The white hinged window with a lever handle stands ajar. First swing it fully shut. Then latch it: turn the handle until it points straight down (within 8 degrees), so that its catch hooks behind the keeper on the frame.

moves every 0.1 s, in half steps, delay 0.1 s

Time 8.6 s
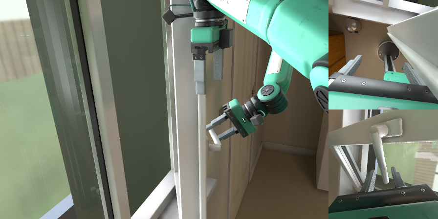C522 R530600443417555509444417498042e621521504 L524543399500600500548500588110e553519315

R498504501
hold
R502498501
R501498502500500500460
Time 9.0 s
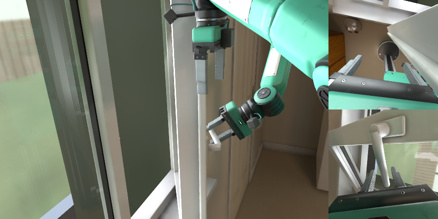C522 R529601443417555509445417498042e619522504 L525543399500600500548500588110e553518315

hold
hold
hold
R506504500500500500500
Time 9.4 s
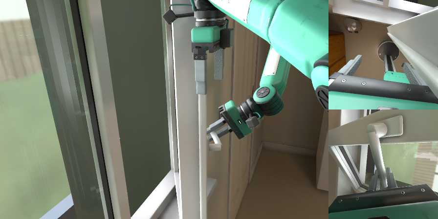C522 R528600443417555509445417498017e619522504 L525543399500600500548500588110e553518315

hold
hold
R481502497500508506500
R451500497497514513500
R420498497498522521500e429522455
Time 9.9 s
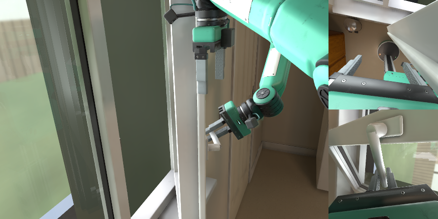C522 R525600443415551513448414500017e615523502 L526543399500600500548500588110e553519315

R401498501499528525500e422526443
R392496507500530529500e420532437
R397496512502528529500e426536442
R415496515503522524500e437536451
